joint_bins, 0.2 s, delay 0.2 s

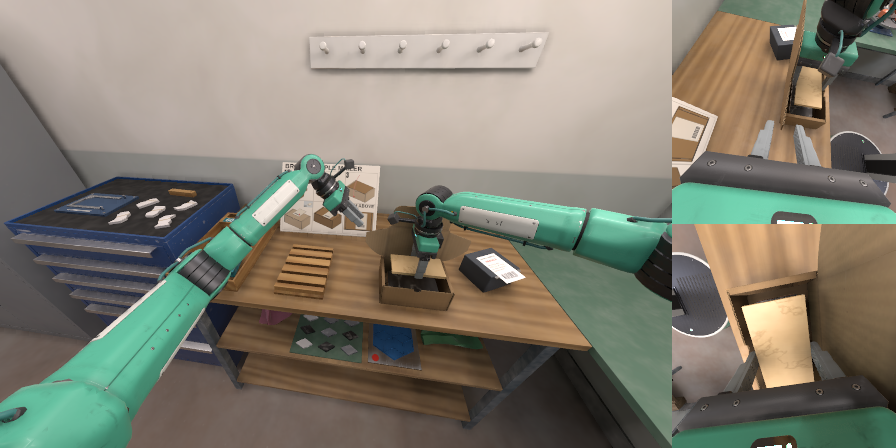R joints 97 30 -103 85 -83 81 -37, 660 -151 118, -1 1 -100, 100 1 -1, 75. L joints 69 18 -45 71 89 -86 134, 722 31 221, 1 -70 -71, -100 -2 0, 30. Torso joints 634. Base. Camera 145 13 593, 82 13 -56, 15 -99 0

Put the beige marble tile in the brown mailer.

122 126 121 126 125 118 128 150 128 128 128 128 128 128 128 70 129 128 128 128
